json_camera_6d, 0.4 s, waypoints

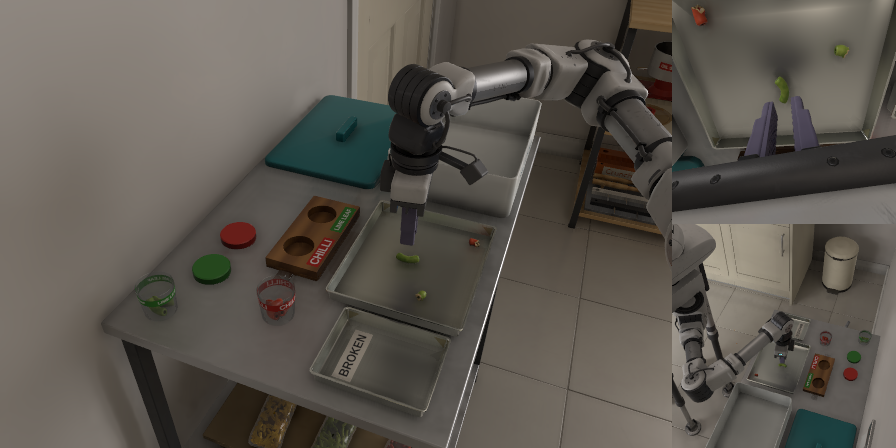R 110 11 876, 1 78 62, -25 61 -76, 17. Base. Camera 616, -1 -79 -62
{"arm": {"position": [0.110, 0.011, 0.876], "rotation": [0.969, 0.145, -0.200, -0.247, 0.606, -0.756], "gripper": 0.017}, "base": [0.000, 0.000, 0.000]}

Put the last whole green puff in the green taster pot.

{"arm": {"position": [0.111, 0.048, 0.906], "rotation": [0.959, 0.167, -0.229, -0.284, 0.600, -0.748], "gripper": 0.025}, "base": [0.000, 0.000, 0.000]}
